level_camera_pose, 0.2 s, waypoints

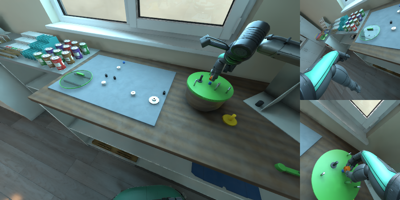R 293 289 401, 3 100 4, 46 -5 89, 8, tips 15 35 124, 24 61 125, 6 55 125, -10 42 56, -22 42 51. L -450 235 183, 0 100 0, 57 0 -82, 96, tips 15 12 123, 21 -106 124, 4 -106 125, -13 -107 122, -28 -104 102. Base. Head -4 37. Camera 447, 1 74 67, 100 -2 0
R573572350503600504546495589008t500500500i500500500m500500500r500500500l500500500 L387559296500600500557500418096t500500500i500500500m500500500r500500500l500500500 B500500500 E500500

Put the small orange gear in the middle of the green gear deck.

R573574350504600504546495589000t501515494i498488496m500495498 E499500
